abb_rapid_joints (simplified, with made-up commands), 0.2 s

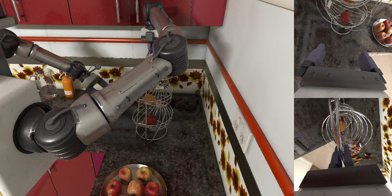R joints 113 38 -97 69 105 -103 37, 615 -300 488, 0 0 -100, -10 -100 0, 9. L joints 105 17 -132 85 0 24 93, 587 -21 249, 7 -76 -64, -100 -8 0, 93. Torso joints 511. Base. Camera -262 -546 796, 81 26 -53, 29 -96 -1
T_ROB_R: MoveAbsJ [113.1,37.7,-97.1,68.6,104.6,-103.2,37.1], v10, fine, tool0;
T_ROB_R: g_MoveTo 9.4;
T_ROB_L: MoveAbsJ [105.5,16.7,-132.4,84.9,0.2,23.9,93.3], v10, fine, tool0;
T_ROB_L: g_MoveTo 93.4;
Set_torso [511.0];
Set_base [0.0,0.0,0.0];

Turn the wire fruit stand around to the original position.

T_ROB_R: MoveAbsJ [113.9,37.3,-98.5,66.1,105.0,-103.2,49.4], v50, fine, tool0;
T_ROB_R: g_MoveTo 6.8;
T_ROB_L: MoveAbsJ [105.4,16.6,-132.4,84.7,0.2,24.0,93.3], v10, fine, tool0;
Set_base [0.0,-0.1,0.0];
